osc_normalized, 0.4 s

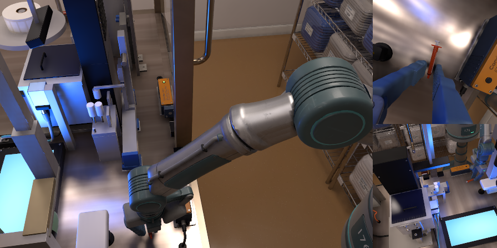R 690 -143 22, 1 -16 -99, -99 -13 1, 20. Camera 660 264 848, -10 -67 -73, -99 14 0

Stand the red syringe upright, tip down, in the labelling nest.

[0.017, -0.242, 0.058, 0.139, 0.137, -0.052, 0.34]
